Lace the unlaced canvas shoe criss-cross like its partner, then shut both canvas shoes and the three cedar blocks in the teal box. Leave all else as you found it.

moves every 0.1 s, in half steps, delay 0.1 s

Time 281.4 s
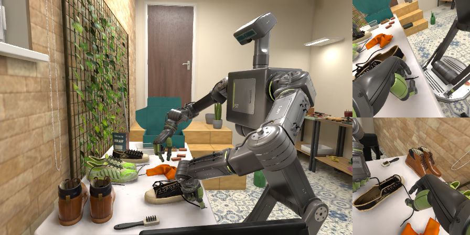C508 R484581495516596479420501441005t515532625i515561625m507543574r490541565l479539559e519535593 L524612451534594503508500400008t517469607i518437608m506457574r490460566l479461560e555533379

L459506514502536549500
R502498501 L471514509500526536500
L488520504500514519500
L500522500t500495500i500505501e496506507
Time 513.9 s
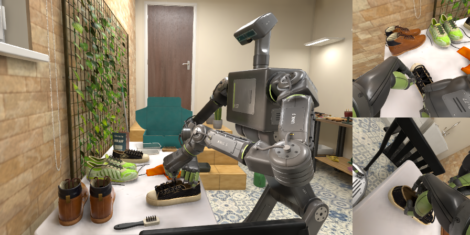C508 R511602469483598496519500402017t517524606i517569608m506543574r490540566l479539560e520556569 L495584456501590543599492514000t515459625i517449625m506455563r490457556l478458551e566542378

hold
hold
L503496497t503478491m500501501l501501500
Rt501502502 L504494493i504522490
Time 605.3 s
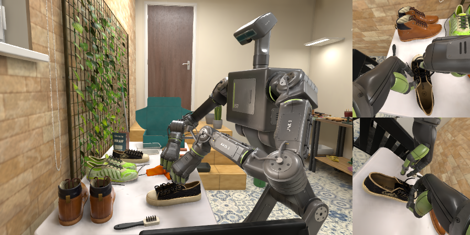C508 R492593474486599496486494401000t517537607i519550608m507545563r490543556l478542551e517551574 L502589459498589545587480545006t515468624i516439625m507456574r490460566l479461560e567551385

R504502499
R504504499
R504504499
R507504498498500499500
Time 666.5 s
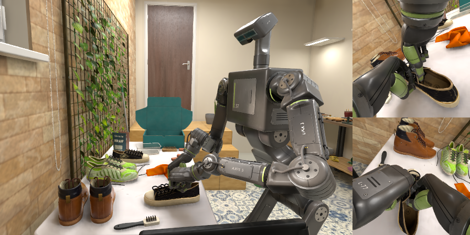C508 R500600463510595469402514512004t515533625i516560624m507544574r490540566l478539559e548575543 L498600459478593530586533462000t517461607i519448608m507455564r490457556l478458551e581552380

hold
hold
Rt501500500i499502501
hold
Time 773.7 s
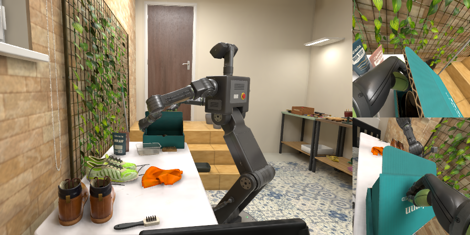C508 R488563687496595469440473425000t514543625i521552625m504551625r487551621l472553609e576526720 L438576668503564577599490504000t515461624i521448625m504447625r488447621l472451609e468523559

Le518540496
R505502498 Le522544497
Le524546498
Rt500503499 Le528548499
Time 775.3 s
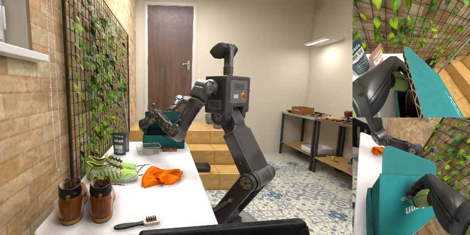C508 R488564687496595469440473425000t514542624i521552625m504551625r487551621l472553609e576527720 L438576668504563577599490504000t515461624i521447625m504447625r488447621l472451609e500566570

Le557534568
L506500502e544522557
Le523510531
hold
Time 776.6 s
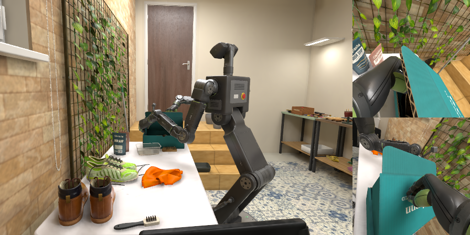C508 R488564687496595470440474425000t515543624i521553625m504551625r487551621l472553609e576526720 L438576668503564577599490504019t515470624i521435626m504436625r488436621l472438609e513573583

Lm500496500r500497500l501494500
Lm500502501r500501500
L501490492m500504501
L502472469499502502500
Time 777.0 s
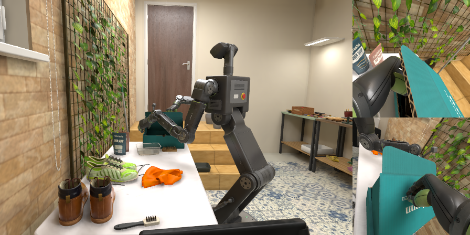C508 R488564687496595470440474425000t515543624i521553625m504551625r487551621l472553609e576526720 L438576668503564577599490504027t515473624i521432626m504431625r488431621l472431610e513573583

L503454448501504504500t500495500i500506500m500505500r500504500l500505500
L504450438t500496500m500505500
L503458429499502502500t500496500i500506500m500505500r500504500l500506500
L502480414499502502500t499496500i500506500m500505500r500504500l500506500
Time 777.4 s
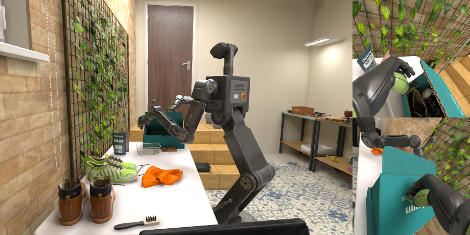C508 R488564687496595470440474425000t515543624i521553625m504551625r487551621l472553609e576526720 L438567657503564577600492503019t516470624i521437626m504436625r488435621l472435610e511572576

L503498404499506504500i500506500m500505500r500504500l500506500
L507498416495516509500t500496500i500506500m500505500r500504500l500506500
R504502495502500501500 L514484439489530515500t500496500i500507500m500505500r500504500l500506499
R503514484506500502500 L524466468476552526500t500496500i500506500m500505500r500504500l500506499
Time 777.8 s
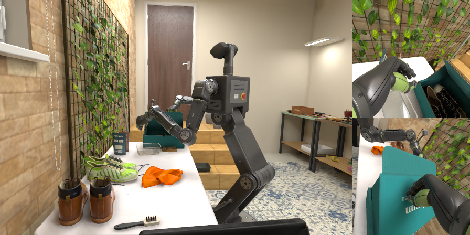C508 R488564687496595470440474425000t514543624i521553625m504551625r487551621l472553609e576526720 L439566639506566575600497494008t515466624i521444626m504442625r488440621l472442610e513569559

R505528474508500501500 L531452489469570534500t500496500m500505500r500504500
R505534472510500501500 L534448499469578536500t500496500m500505500r500504500
R505536472512500502500 L535446501469578536500t500496500r500504500
R504536476513500500500 L539446505468578538500t500495500r500504500
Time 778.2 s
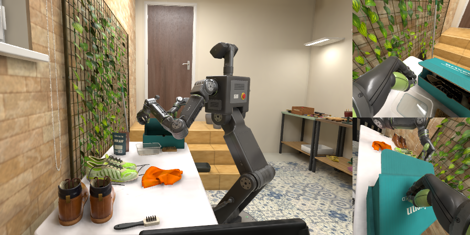C508 R488570682495597476440478423000t514543624i521552625m504551625r487551621l472553609e577528719 L445558635520584551583513445000t515461624i521449626m504448626r488445621l472447609e501554543

R503536478513500500500 L540448505468578538500t500498499i499502499m500501499r500504500
R505536480512500502500 L543448504468578538500t501493498i499505498m500502499
R504538482512500502500t500503499 L547454503469576536500t501491497i499506498m500503499e437424512
R505538487510500501500 L553470505469572534500t501496499i500503499m500501500e447438520
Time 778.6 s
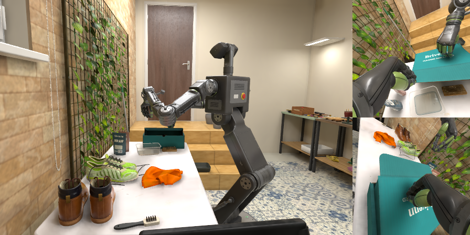C508 R488578678495599486440486421000t514543624i521552625m504551625r487551621l472553609e577531718 L454548635514597517534512407000t515459624i521449626m504450625r488449621l472447609e485536540

R504534493510500501500 L556494509475560530500
R502524505508500501500t501507497i500498499m500499499 L559522512486534516500t501498499
R502514511t502512496i500494498m500497499 L561548512
R502508511t502513495i499493497 L564566516500502500500
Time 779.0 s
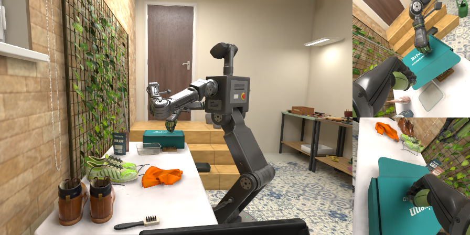C508 R488585678495600492440491420000t515545623i522554625m504551625r487551621l472553609e576533717 L465550636500600500498500400000t515460624i521451625m504450625r488449621l472447609e477527544

R502502505 L561572519500500500500t501495499
L550574528
Ri499492497 L538574532t501496499
L529574533i500500499
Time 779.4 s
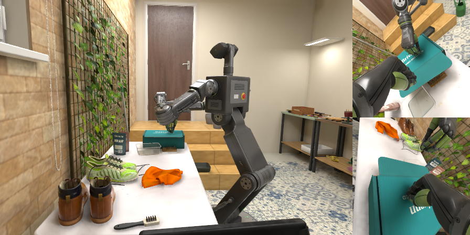C508 R489585679495600492440491420000t514546623i521554625m504551625r487551621l472553609e576533717 L477566640500600500498500400000t514460625i521451625m504450625r488449621l472447609e481535544

L520562528t501497499
L513534517
hold
Li500499500
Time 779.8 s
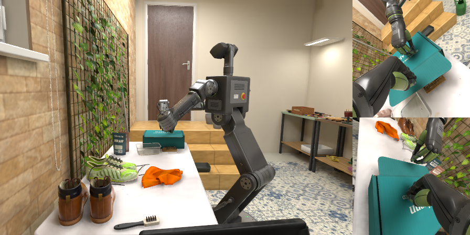C508 R488585679495600492440491420000t514546623i521554625m504551625r487551621l472553609e576533717 L480576645500600500498500400000t514461625i521451625m504450625r488449621l472447609e485544548

Rm501497498
Lt500496498
hold
L499498502
hold
Lt501496499
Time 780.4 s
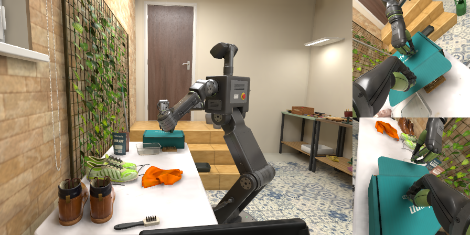C508 R488585679495600492440491420000t515546623i521554625m504551625r487551621l472553609e576533717 L480576645500600500498500400000t514461624i521452625m504450625r488449621l472447609e485544548

L502498501
hold
Li501499500
R502500501 L503500503
R502504501 L504502508
R502504505 L504502512
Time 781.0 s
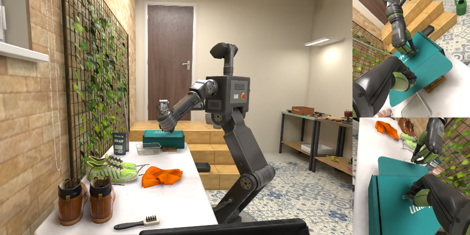C508 R488585679495600492440491420000t515546623i521554625m504551625r487551621l472553609e576533717 L480577646500600500498500400000t514461624i521452625m504450625r488449621l472447609e485544549

R502502513 L504504514
R502502520 L502504513
R501502522 L502504513
R502502524502502501500 L504504514
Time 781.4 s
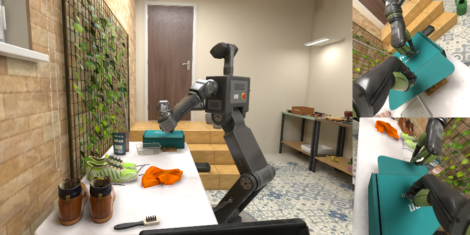C508 R488586681495600492440490420000t515546623i521554625m504551625r487551621l472553609e576533716 L480578648500600500498500400000t514461624i522452625m504450625r488449621l472447609e485546552

R503502522 L504504512
R503500516 L504500508
R503502510 L503498503
hold
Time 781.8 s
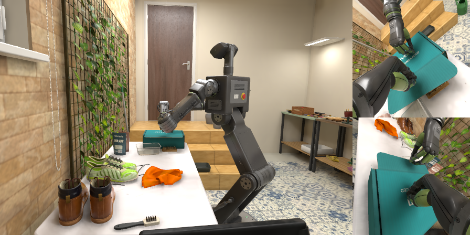C508 R488586685495600492440491421000t515546623i521554625m504551625r487551621l472553609e577533717 L480579651500600500498500400000t514461624i522452625m504450625r488449621l472447609e485548554

hold
R503498503 L502502463511498499500e524484443
R503496503 L504506425521496501500e537444386
L506504415521498501500e537422379
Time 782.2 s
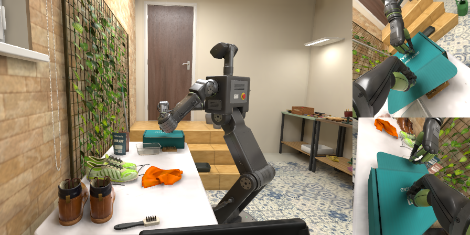C508 R488586685495600492440491421000t515546623i521554625m504551625r487551621l472553609e577533717 L480579648501600503499503400000t514461624i522452625m504450625r488449621l472447609e487547550

R503494497 L507502429519500500500e542436407
Rt502511496 L507512443516498501500e552468433
Re497494501 L503532459510498501500e548494457
L501548477506500500500
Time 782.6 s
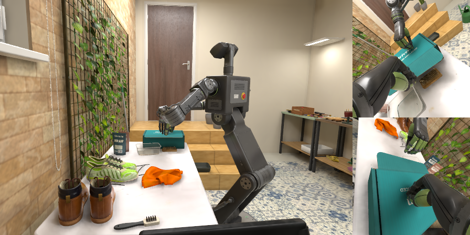C508 R488585685495600493440491421000t515546623i521554625m504551625r487551621l472553609e577532717 L480581633500598518501518402000t514461624i522452625m504450625r488449621l472447609e496534528

L502556494i500498500
L502550507
Rt501509497i499493498m500497499 L502528518t500497499
Rt500501500i500497500m500499500 L502508524
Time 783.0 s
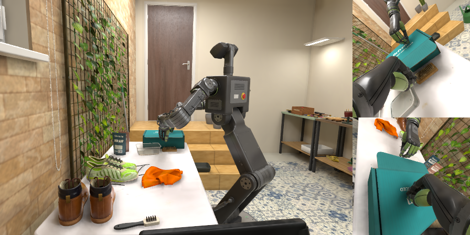C508 R488585685495600493439491421000t515546623i521554625m504551625r487551621l472553609e577532718 L480592631500598521501521402000t514461624i521452625m504450625r488449621l472447609e501537527

Rt500500499i500498499 L502500526
L502498526
L502498526
L501490517
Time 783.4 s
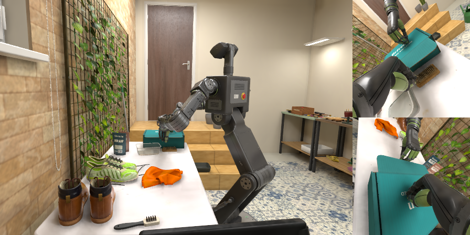C508 R488585685495600493440491421000t515544623i522554625m504551625r487551621l472553609e577532718 L480593636500598521501521402000t514461624i521452625m504452624r488449621l472447609e500542531

L501472496
L504456489
R503498499t501504499i499497499 L506444496t501496499
Rt501510497i499494498m500497499 L503446516494500500500
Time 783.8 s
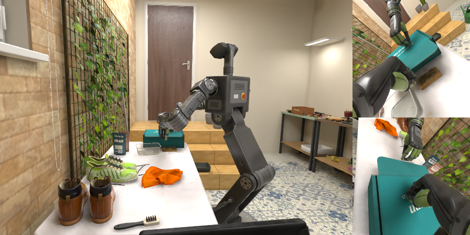C508 R488585685495600492440491421000t515544623i522554625m504551625r487551621l472553609e577532718 L480588637500598521501521402000t514461624i521452625m504451625r488449621l472447609e498540531

Rt502513496i499492497m500496498 L499462540484502499500
L497478558477502500500e448538586
Rm500497498 L497486564472504501500e451546606
L500488555477504500500e459534596
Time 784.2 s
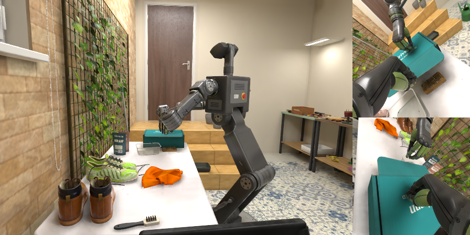C508 R488585685495600493440491421000t515546623i522554625m504550625r487551621l472553609e577532717 L480581644500599511500511401000t514461624i521452625m504451625r488449621l472447609e490543541

L501492528
L502496505
L503496497500500500500
hold
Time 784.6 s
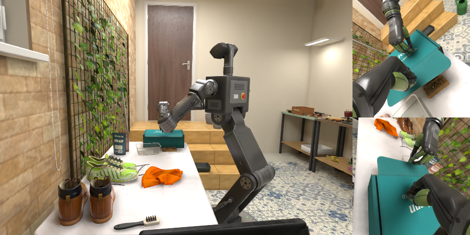C508 R488585685495600492440491421000t514547623i522554625m504551625r487551621l472553609e577532718 L479580651500600500498500400000t514461624i521452625m504451625r488449621l472447609e485547553

hold
hold
hold
L504498501
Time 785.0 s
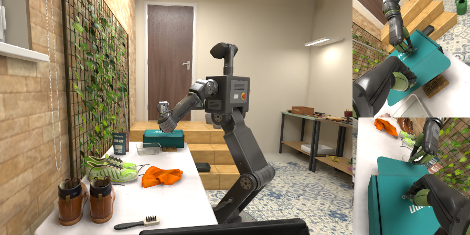C508 R488585685495600493440491421000t515547623i522554625m504551625r487551621l472553609e577532718 L479579651500600500498500400000t514461624i521452625m504451625r488449621l472447609e485547554

hold
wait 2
L503514499511500499500
R503500499 L503532497521500501500
L504540495525500500500
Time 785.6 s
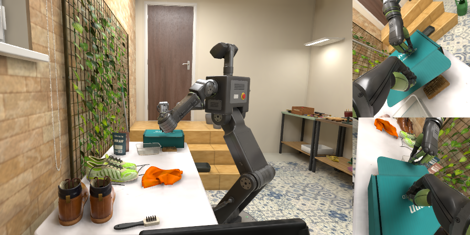C508 R488585685495600492440491421000t515547623i522554625m504551625r487551621l472553609e577532718 L480581651500600503498503400000t514461624i521452625m504451625r488449621l472447609e486548552

L501536496527500501500
R504500501 L501534503530500500500
L502532507534500501500t500495498i500499500m500501500
L502530511536500500500t501489496i500502499m500502499
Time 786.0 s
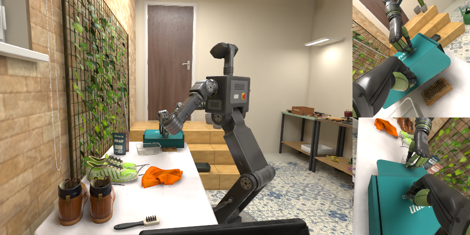C508 R488586685495600493440491421000t514547623i522554625m504551625r487551621l472553609e577532717 L480588651501597523498523403000t514461624i521452625m504451625r488449621l472447609e494549544

R501496503 L501530509534500499500t502485495i500504498m500502499
R501472515 L501524490521498501500t502485495
R499448529498502499500 L505518468508498501500i499503498
R494446549491512501500 L511514455
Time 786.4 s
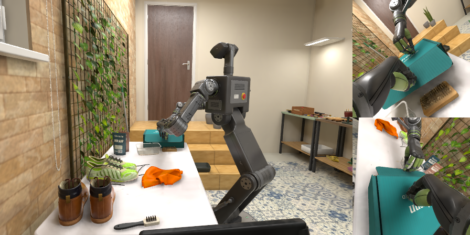C508 R488584686495600493440491421000t514547623i522554625m504551625r487551621l472553609e577531718 L479593652501590544499544410000t514460624i522453624m504452624r488449621l472447609e499549539

R489460564483526501500 L512512453
R484474585472544501500 L512508453e515474467
R478486602463558502500 L509502456t503486496i499505498e514476471
R477494606459564503500 L505484468496506501500
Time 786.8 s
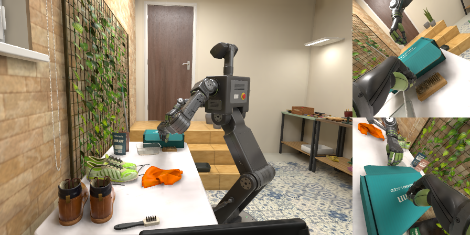C508 R485575700492598481426482435000t514547623i522554625m504551625r487551621l472553609e580529721 L481595642501589545499545411000t513459624i521453624m504452624r488449621l472447609e502544531

R477500598461564504500t502507497i499493498m501498499 L502466482491510501500t503487496i499504498
R479512573465558503500t501500500i499497500m500499500e514520496 L499454489489510501500t503490497i500503499m500501500
R484528547468552502500e513526494 L499454491489508501500
R490536524472544501500i500497499m500499500e516532491 L501470496494506500500t503493497i500502499m500501499
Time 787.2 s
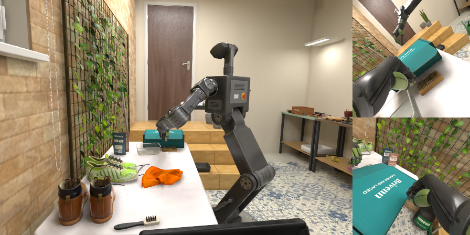C508 R480575719477589461407468483000t515546623i521554626m504551625r487551621l472553609e583533721 L481590637502592540494540409000t513459624i521452625m504451625r488449621l472447609e498535527

R494536506478536501500e519534487 L503488499t502499499i500499500m500499500
R498532493489522502500i500498499e512526489 Lt501499499i500499500
R501526484t500502499 Lt501497499i500499500m501500500
R503524480 Lm500501500
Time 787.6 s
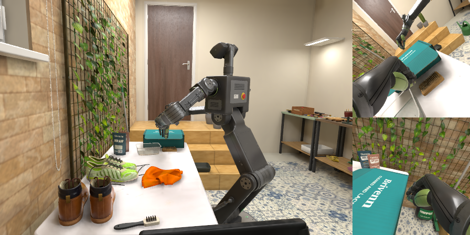C508 R477583722465582455406467513000t515545624i522554626m504551625r487551621l472553609e587539719 L480586636503593537492538408000t513460624i521452625m504450625r488449621l472447609e495530527

R503520478
R503512486
hold
Rt501506498i500495498m500498499
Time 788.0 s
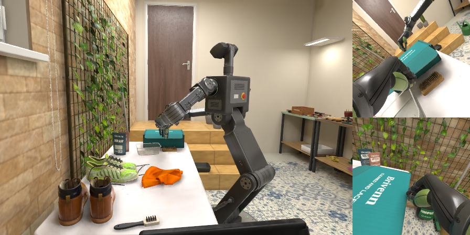C508 R477587718464582455407467513000t514545623i521554626m504551625r487551621l472553609e587542717 L480586636503593537492538408000t513460624i521452625m504451625r488449621l472447609e495530527

Rt501511495i499492497m500496498 Li501499500
hold
Rt501507497i499495498m501497498
Rt500499500i500498499m501500499 Li500498500
Ri500499500 L503498499
Rt500499500m500499500
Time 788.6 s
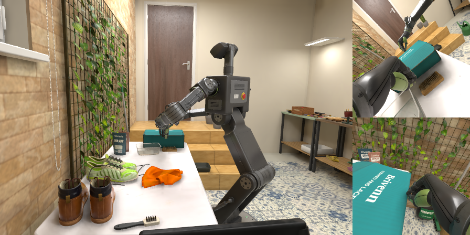C508 R477588718464582455407467513000t514546622i522555626m504551625r487551621l472553609e587542717 L480587636503593537492538408000t513460624i522452625m504451625r488449621l472447609e495531527

Rt500501499i500497499
Rt501507497i500494497m500497499
Rt501509496i499492497m500496498
Le511514499
Rt500501500i499498500m500499500 Le531540502
Rt500498501i500499500 L503498499e547556505
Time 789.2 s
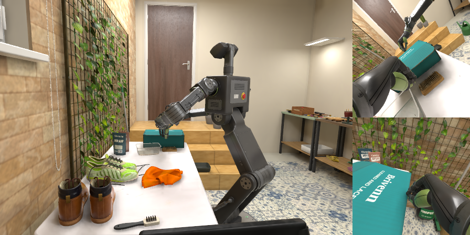C508 R477588718465582455407467513000t514547622i522554626m504551625r487551621l472553609e587542717 L480587636503593537492538408000t513460624i521452625m504451625r488449621l472447609e496532527

R503498499i500499500 Le551562511
Rt500500499i500497499 L503498499e553564518
Lt501497498i501498500e553564524
Rt501506497i499494497m500497498 Le551560530
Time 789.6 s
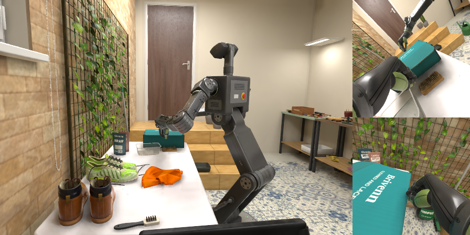C508 R477588718464582455407467513000t514546622i522555626m504551626r487551621l472553609e587542717 L480587636503593538492538408000t513460624i521452625m504451625r488449621l472447609e507545529

Rt500499500i500499499m500499499 Lt501497499e551560536
Rt500499501 L503498499500500500500i500497500e549556542
Le548554546
Le534538537
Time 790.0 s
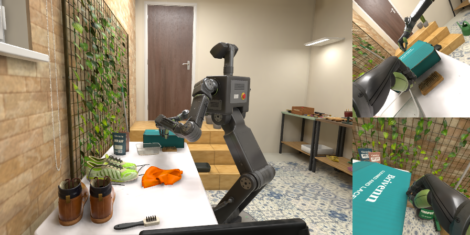C508 R477588718465582455407467513000t514546621i523554625m504551625r487551621l472553609e587542717 L480586636503593538492538408000t513461624i522452625m504451625r488449621l472447609e518557536

Ri499498500
Rt500503499i499496499m501498499 L503498499
Rt500499501i499498500m500499500
Rt500501500i499497499
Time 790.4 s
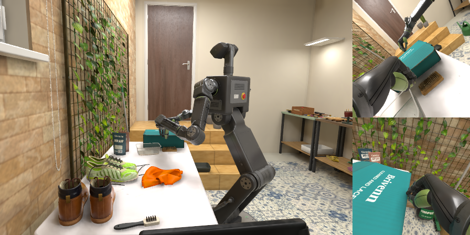C508 R477588718464582455407467513000t514546622i522554626m504551625r487551621l472553609e587542717 L480586636503593538492538408000t513461624i521452625m504451625r488449621l472447609e523562541

Rt500498500i500498499
R503500499t500500499i500497499 L502512507
R503502499t500498500i500498499 L502532518
R503502499t500499500 L502530524
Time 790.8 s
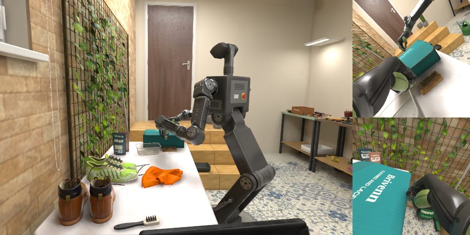C508 R477588718464582455407467513000t514546621i522554626m503551626r487551621l472553609e587542717 L480589637503593537492538408000t513461624i521452625m504451625r488449621l472447609e523562541

Rt500504499i499495498m501497498 L499512527
Rt501509497i499493498m501496498 L499496527
L500486532
Rt502507497i499494498 L500482536m500497501
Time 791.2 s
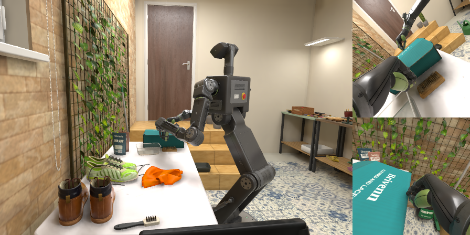C508 R478588719464582456407467513000t513548621i522553626m504552626r487551621l472553609e587542717 L480591642503593537492538408000t514461624i521452625m504454624r488451621l472447609e522565545

Rm500496498 L500478538
L501476540e480512533
Rt503507498i499494498 L502476543
Rt503508498i499494497 L500476549
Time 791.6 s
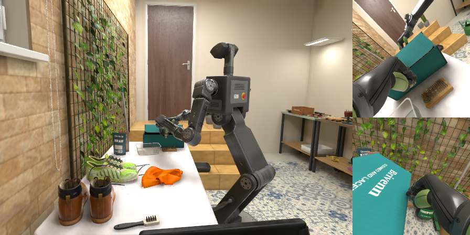C508 R478588719464582456407467513000t513548621i522553625m503552626r487551621l472553609e587542717 L480587649503592538492538408000t514461624i521452625m504454624r488451621l472447609e518566550

Rm501496498 L501476553
Rt503509497i499493497 L501480540i500498500
L502490520
hold
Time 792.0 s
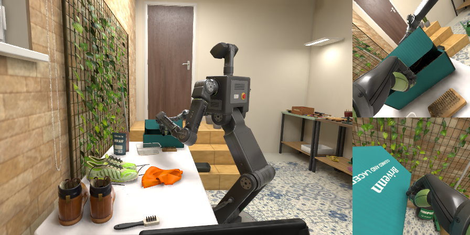C508 R477587719464582455407466513000t513548622i522553625m504552626r487551621l472553609e587542717 L479584658503593538492538408000t514461624i521452625m504453624r488450621l472447609e513568558

Rt503509497
R501504492
L502496518503500499500
L500494542509500499500
L500494557513502500500
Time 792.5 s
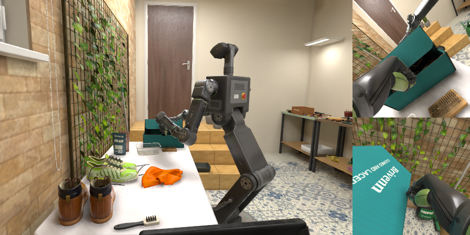C508 R477587719464582455407466513000t513549622i522553625m504552626r487551621l472553609e587542717 L479584659503592538492538408000t513461624i521452625m504453624r488450621l472447609e513569559

L499496559513502498500
L498496554515500499500i501498500
L498498550519500500500
L500498549520500498500
